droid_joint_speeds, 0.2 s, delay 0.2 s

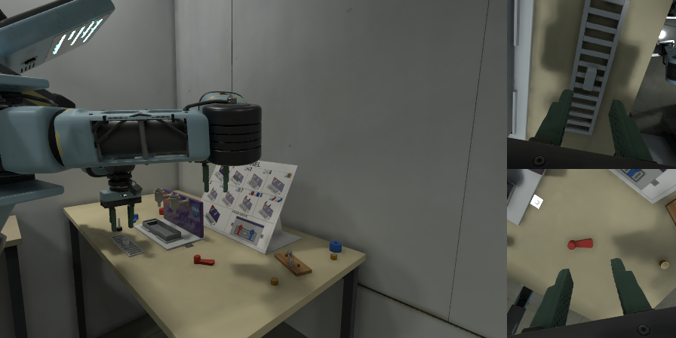R joints 122 54 -82 104 94 -99 18, 505 -287 215, 1 0 -100, 54 -84 0, 42. L joints 107 20 -92 109 78 -89 -15, 416 32 65, 0 1 -100, -97 25 1, 40. Torso joints 377. Base. Camera -74 -770 376, 84 52 -14, 53 -85 1

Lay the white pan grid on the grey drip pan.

[-0.34, 0.45, -0.04, -0.12, -0.21, 0.32, 0.03, 0.62, 0.00, 0.00, 0.00, 0.00, 0.00, 0.00, -0.01, 0.63, 0.000, 0.000, 0.000, 0.00]
